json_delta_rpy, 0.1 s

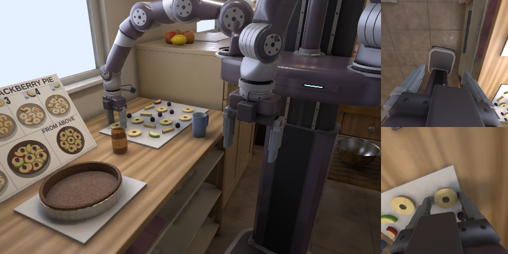R 170 -674 29, -1 0 -100, -4 -100 0, 72. L 350 2 213, 0 0 -100, 0 -100 0, 94. Base. Camera 849 201 502, -74 -53 -42, -59 81 0

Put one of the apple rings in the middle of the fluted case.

{"right": {"position": {"x": -0.1, "y": -0.3, "z": -0.3}, "rotation": {"roll": 0.0, "pitch": -0.2, "yaw": 0.0}}}
